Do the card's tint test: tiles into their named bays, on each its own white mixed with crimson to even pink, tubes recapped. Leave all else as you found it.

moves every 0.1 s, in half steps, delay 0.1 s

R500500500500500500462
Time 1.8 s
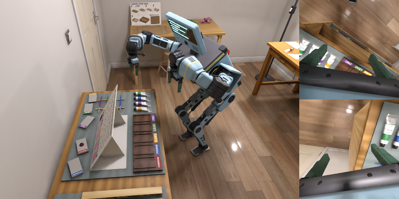C538 R466708600500600500543500410110e491666672 L538691521499600500543500410110e586653462

R483496489495492509500
R457492471485482524500
R426480448476468542500
R395462429469454558500e498506499
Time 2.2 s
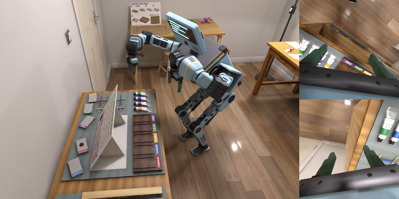C538 R459707596489599492551499414072e491666672 L538691521499600500543500410110e586653462

R382440423469448572500
R387420427475446577500e502502505
R397404437483448584500e501500503
R409392446489450585500e501500503
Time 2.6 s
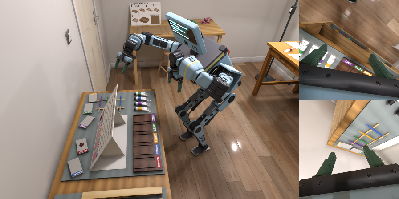C538 R435693581450578462576520438072e490667672 L538691521499600500543500410110e586652462

R422382455497454588500e501500503
R437376460502456591500e501500503
R453376469507460590500e503494504
R468374474513466592500
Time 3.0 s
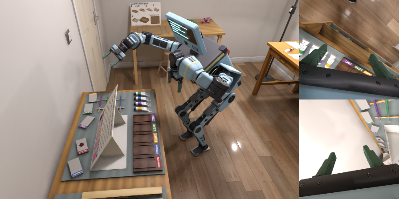C538 R419668571429537440565567464072e491667672 L538691521499600500543500410110e586653462

R483380480516470594500
R495388484519472593500
R507398490522476593500
R518408491524480592500
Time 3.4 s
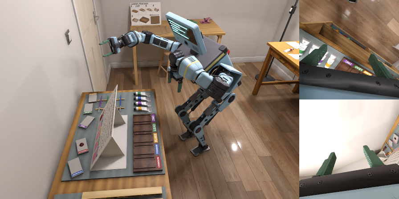C538 R416643567433496426510598486072e491665672 L538691521499600500543500410110e586653462

R525420495526484593500
R531434496527484591500
R537448499530486590500
R540462501531488591500
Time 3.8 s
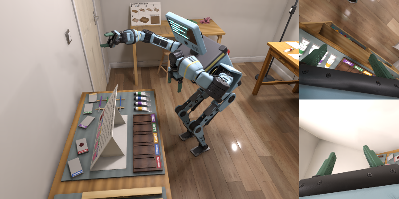C538 R423625566458472414438578505072e492663672 L538691521499600500543500410110e586653462

R541478503531490591500
R537492506532490589500
R535508511535488588500
R530520516538488587500
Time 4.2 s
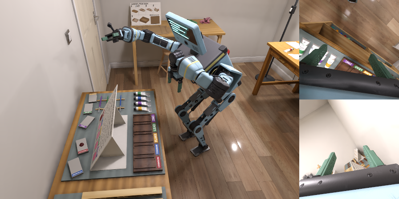C538 R431622567481474405405527512072e492663672 L538691521499600500543500410110e586653462

R524536524540488587500
R517548532542486588500e502482496
R509562543544482584500e505480498
R501570555549480580500
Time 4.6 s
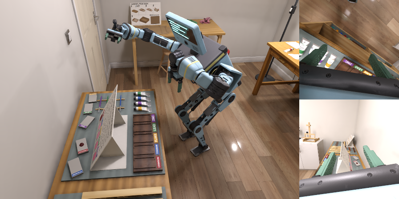C538 R436633574502503400412453497072e493660672 L538691521499600500543500410110e586653462

R494580571552476577500
R488586588555472572500
R485588607560470563500
R485582623561468552500
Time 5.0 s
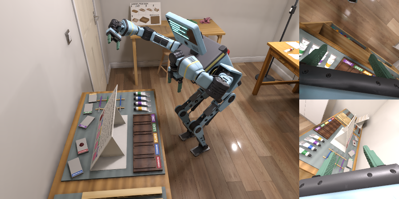C538 R434649590507541409446425462072e493658672 L538691521499600500543500410110e586653462

R489566616552470539500e508478497
R495548592539476525500
R498528555525486513500
R500512522512494504500
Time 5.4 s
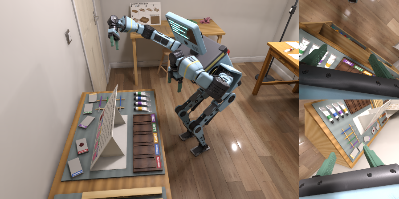C538 R432662612508571430475433430072e495654672 L538691521499600500543500410110e586653462

hold
hold
hold
hold
B504502505
